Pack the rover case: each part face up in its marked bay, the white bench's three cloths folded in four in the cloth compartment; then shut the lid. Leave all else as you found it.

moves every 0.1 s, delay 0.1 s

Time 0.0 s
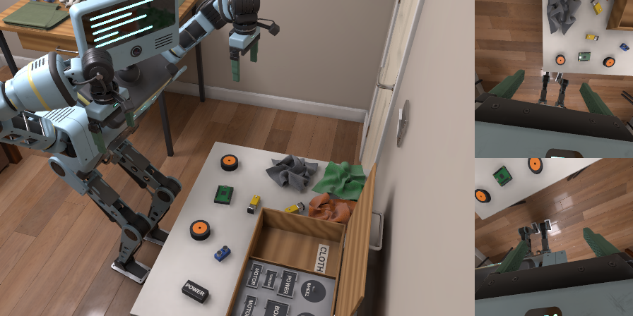C543 R416690471500600500455500411110e344656453 L503681536500600500455500411110e482662601

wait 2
L500501500
R500501500e499496499 Le502497502
Re499493498 Le502494504
Re499492498 Le502493505
Re499492497 Le503493504
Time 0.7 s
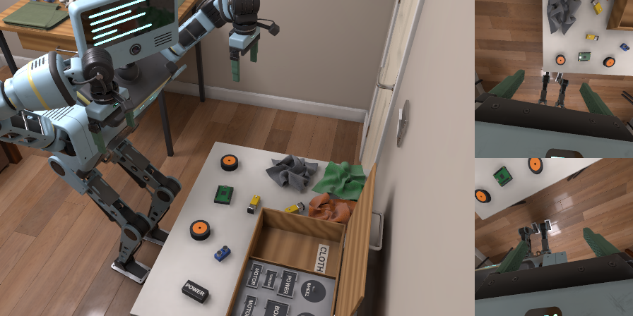C543 R416690471500600500455500411110e344653453 L503681536500600500455500411110e482660602

Re498490497 Le503492505
Re498488497 L501501500e504490506
Re498487497 L501501500e504489506
R500501500e498486497 Le504489506
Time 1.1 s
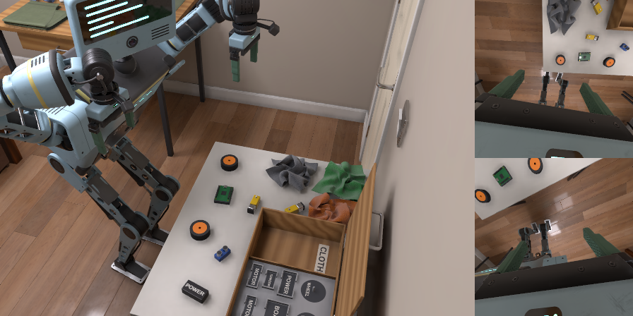C543 R416690471500600500455500411110e343648451 L504681536500600501455500411110e484656605

Re499485497 Le504488506
Re499484497 Le503487506
Re499485497 Le503487505
Re499485497 Le503488505
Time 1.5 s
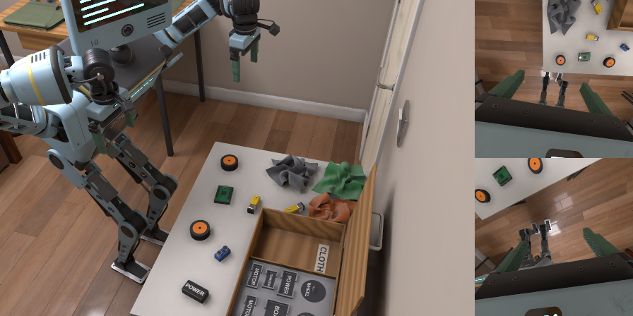C543 R416690471500600500455500411110e343642450 L504682536500600501455500411110e485650607

Re500484497 Le503488504
Re500484497 Le503488504
R499500500e500483497 Le502488504
Re501482498 Le502487503
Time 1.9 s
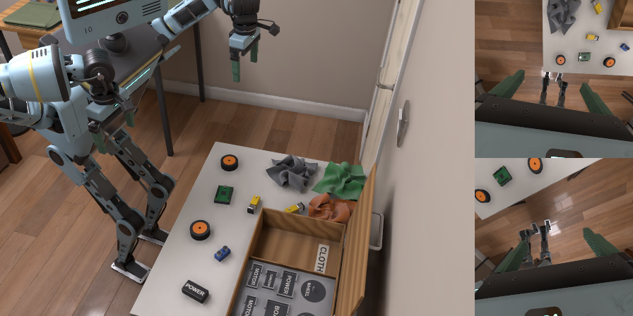C543 R416690471500600500454500411110e343634449 L503682536500600501455500411110e487645609

Re502481498 Le501486503
Re502481498 L501500500e501486503
Re502481498 Le500486502
R500500500e502483499 L500500500e500488502
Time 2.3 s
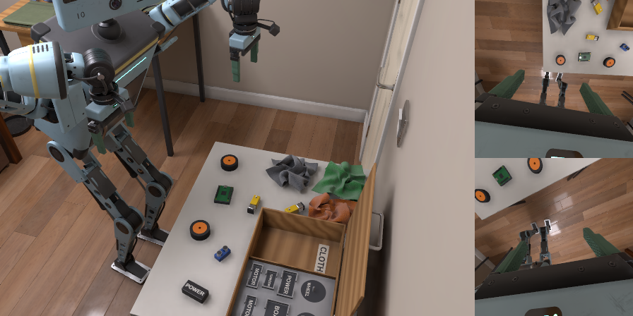C543 R416690471500600500455500411110e343626448 L504681536500600501455500411110e487638610

R500499501e502486500 Le499490501
Re501490500 L500499500e499492501
Re501492500 Le499494501
hold
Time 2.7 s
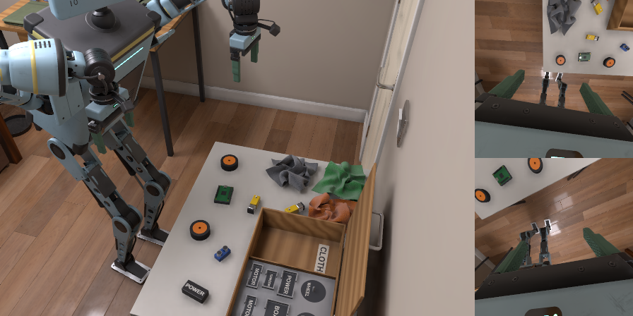C543 R416690471500600500454500411110e344621448 L504681536500600501455500411110e487635611

Re500496500 Le500497500
hold
R500498500
hold
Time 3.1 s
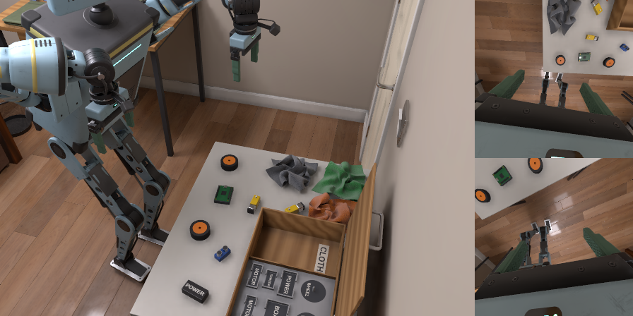C543 R416690471500600500454500411110e345620448 L504681536500600501455500411110e487634611

hold
hold
B502499501
B508495504
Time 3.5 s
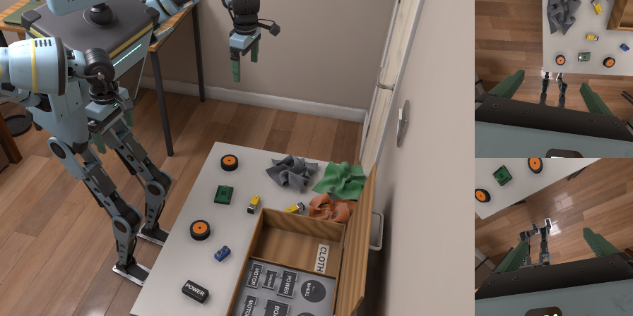C543 R416690471500600500454500411110e345620448 L504681536500600501455500411110e487634611

B518489508
B529482513
B539477517
B546473520
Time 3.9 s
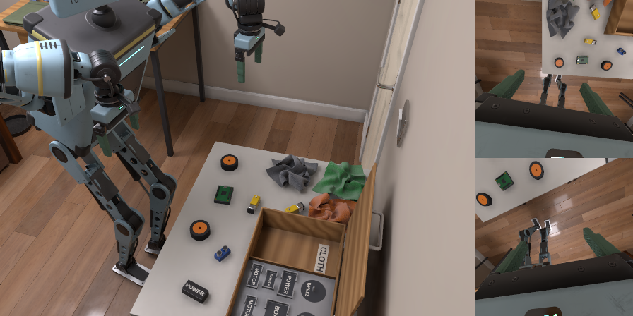C543 R425689464500600500457500410110e357620435 L510681531500600500458500409110e492634603

B551470522
B553468524
B553469524
B551470523
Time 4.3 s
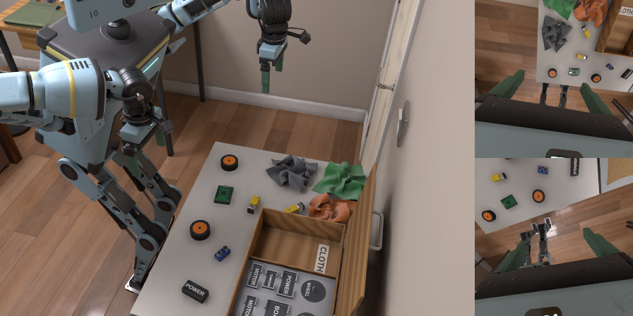C543 R444690447500600500463500407110e375620418 L525681520500600500463500407110e501634593

B546473520
B540476517
B531481514
B521487510
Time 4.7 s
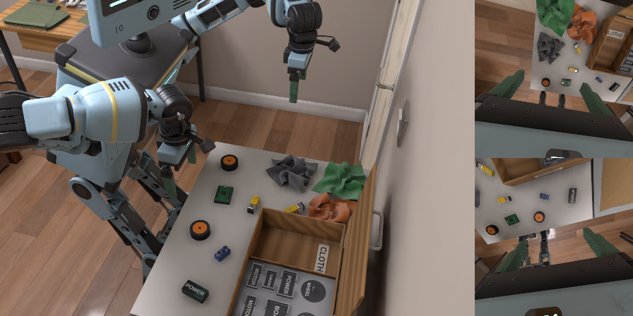C543 R467690430500600500469500405110e401620395 L543682508499600501470500405110e515634579

B511494505
hold
hold
hold
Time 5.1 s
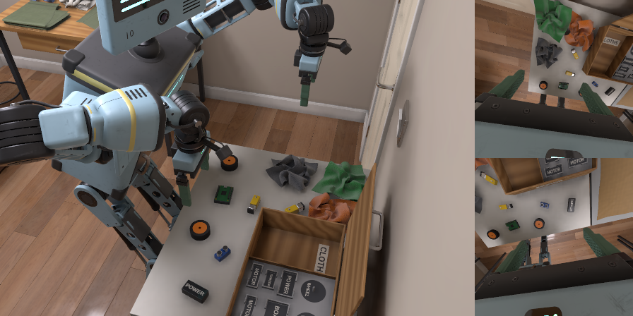C543 R472690427500600500470500404110e405620393 L546681507499600500471500404110e517634577

hold
hold
hold
hold
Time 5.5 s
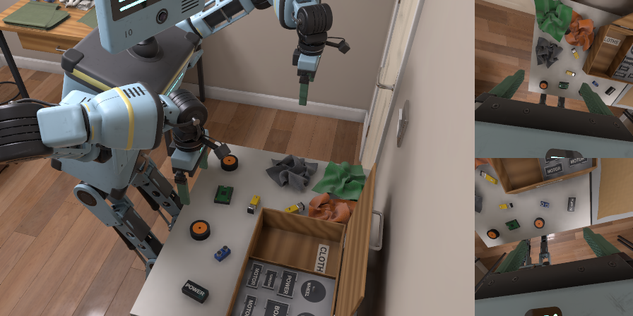C543 R471690427500600500470500404110e405620393 L546681507499600500471500404110e517634577

hold
hold
hold
R500500499
R500501497
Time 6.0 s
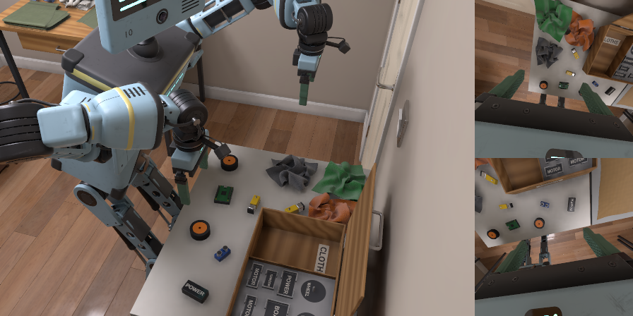C543 R471690427500600500470500404110e405620392 L546681507500600500471500404110e517634577

R500503492500501499500
R499506486500503499500e494512490
R498508481500503499500e492517487
R498511477500504499500e491521485
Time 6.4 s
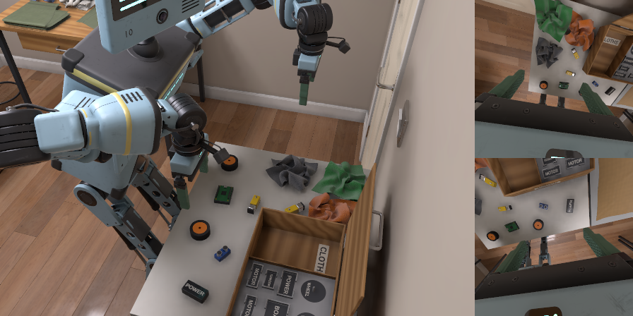C543 R471691424501600500468500405110e403623390 L546681507500600500471500404110e517634577

R497515474499505499500e490525483
R496519472499505499500e489529482
R495523472499505499500e488534481
R494527472500505499500e488539482
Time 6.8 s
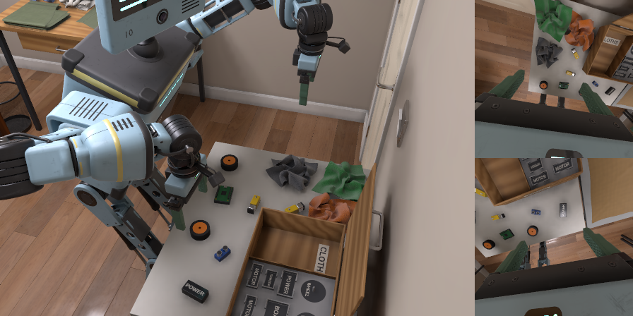C543 R470699411503600499461501408110e397638381 L546681507500600500471500404110e517634577

R494531474500505500500e488544482
R494535477499505500500e491545485
R494538480499505501500e493546488
R494540485500504501500e494548491
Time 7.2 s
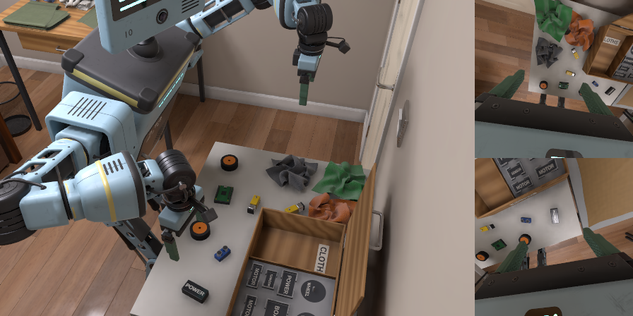C543 R467713400503600499454501411110e393658374 L546681507500600500471500404110e517634577

R495541491500503501500e495549493
R496539496500503501500e497549497
R497539500e500548500
R499537504500502501500e501545502
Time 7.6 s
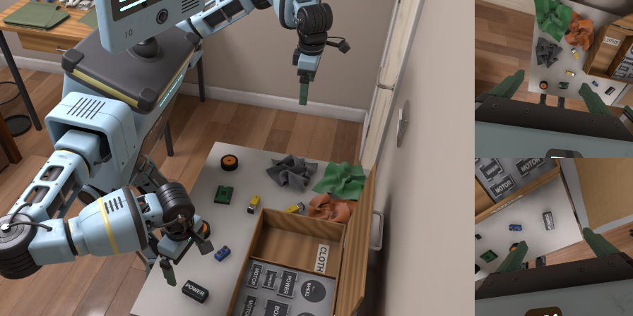C543 R465731397501600500450501413110e391680372 L546681507500600500471500404110e517634577

R501533507e503541504
R501529509e505537506
R501526510e504532506
R502521509e504526506
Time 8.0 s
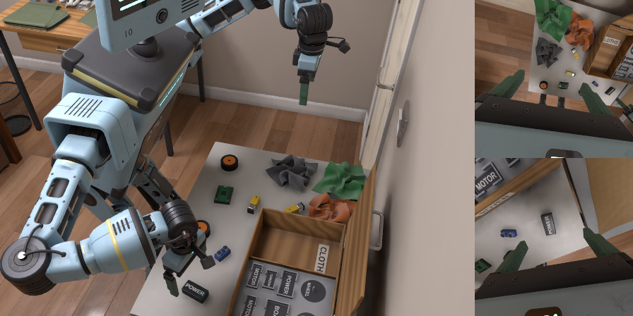C543 R465746400500600500449500414110e393697374 L546681507500600500471500404110e517634577

R502516508e504521506
R502511507
R501506505
R501503502
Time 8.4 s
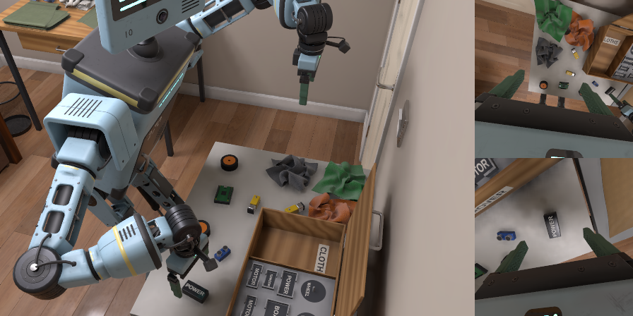C543 R466752403500600500449500414110e394703376 L546681507500600500471500404110e517634577

hold
hold
R500504500500500501460
R500510499500500501460
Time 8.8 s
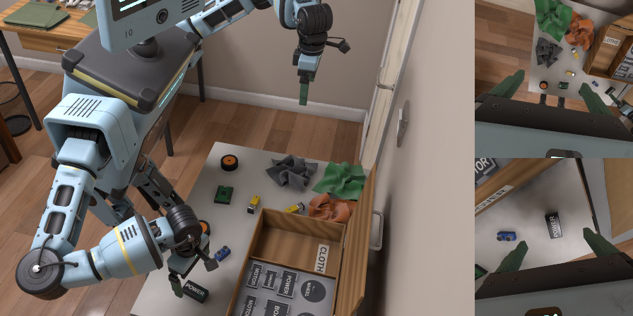C543 R466753404500600500449500414110e394705376 L546681507500600500471500404110e517634577

R500519499500500500460
R501526499500501500460
R501527499500501500471
R500526499
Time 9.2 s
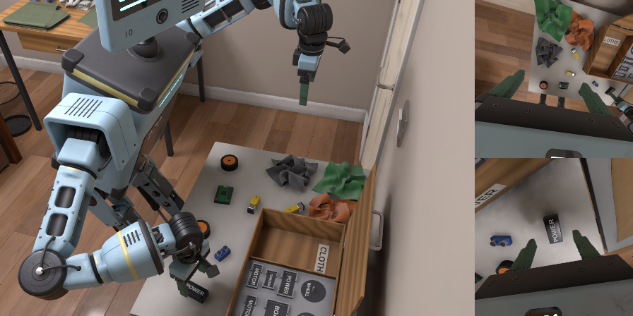C543 R467762403499600500448500415057e394709378 L546681507500600500471500404110e517634577

R500522500
R500517500
R500511500
R500507500
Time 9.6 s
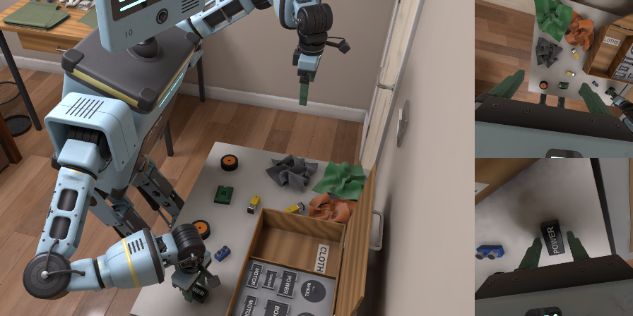C543 R467771403500600500448500415050e393712380 L546681507500600500471500404110e517634577

hold
hold
hold
R500500500500500500460
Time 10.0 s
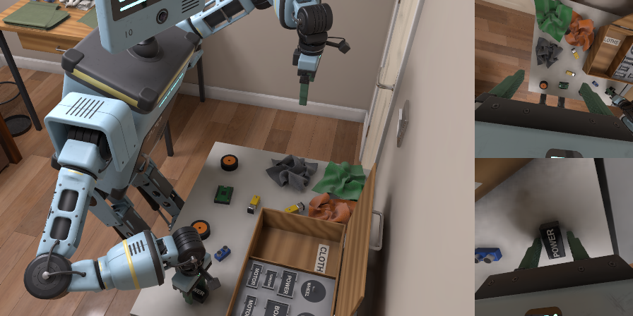C543 R467772403500600500448500415050e393713380 L546681507500600500471500404110e517634577

R500500500500500500460
R500500500500500500460
R500500500500500500466
hold
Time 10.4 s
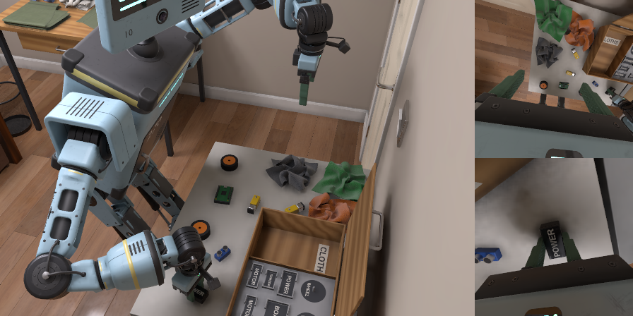C543 R467772403500600500448500415033e393713380 L546681507500600500471500404110e517634577

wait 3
R500495500
R501489500
R502481499
R503473500
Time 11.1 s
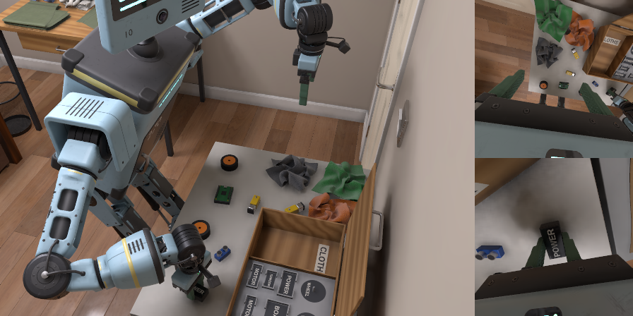C543 R467767403500600500448500415033e394711379 L546681507500600500471500404110e517634577

R504465500
R504462499500501500500
R507465499500503500500
R510472500500505501500e516498497
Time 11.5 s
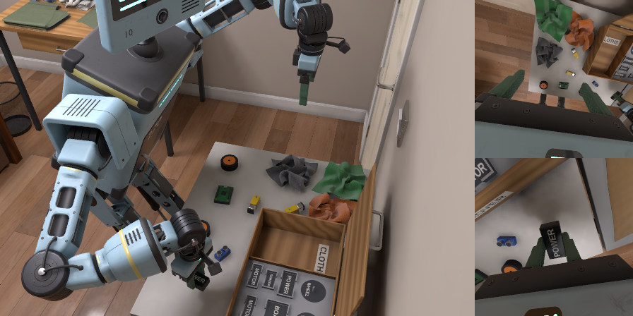C543 R469752403500600500446500416033e397707377 L546681507500600500471500404110e517634577

R515481500500508501500e521500498
R519489499500511500500e521501499
R522495499500513500500e523505501
R523499499500515500500e523505502
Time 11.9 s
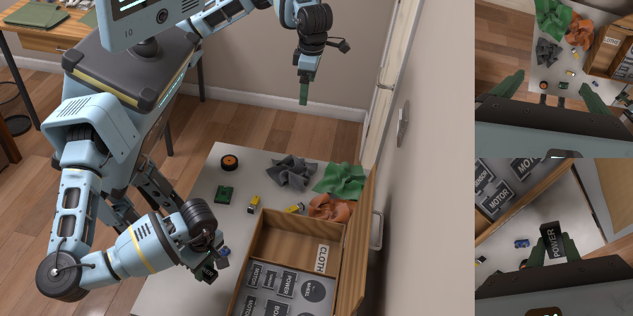C543 R477746402499600500434499425033e407708376 L546681507500600500471500404110e517634577

R524500500500516499500e523503502
R524500499500515499500e522502502
R524501499500515500500e522501502
R524500499500515500500e522499502
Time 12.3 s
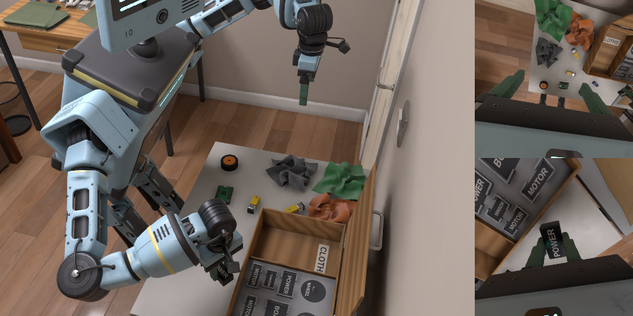C543 R488746402499600500418499443033e417709377 L546681507500600500471500404110e517634577

R525500499500515499500e521498503
R524500499500515499500e521497503
R524500499500516499500e521497503
R524501500500516500500e522500505
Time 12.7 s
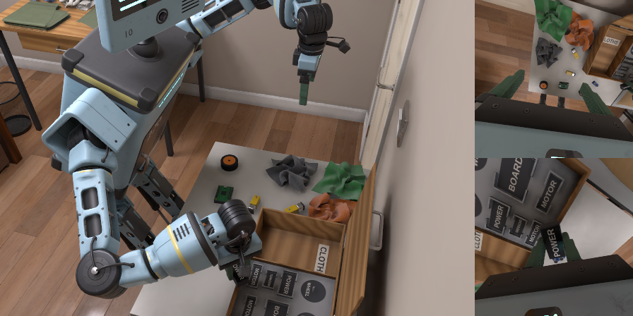C543 R499746401500600500407500464033e427708379 L546681507500600501471500404110e517634577

R524500499500515500500e522498506
R524500499500515500500e520496506
R524500499499515499500e520498507
R524500499499515499500e521501509
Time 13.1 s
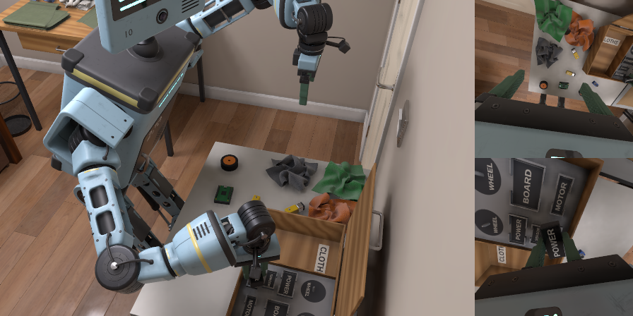C543 R509746401500600500401500487033e436707381 L546681507500600500471500404110e517634577

R524500499500515500500
R524500499500515500500
R524500499500515499500
R523500500500515499500
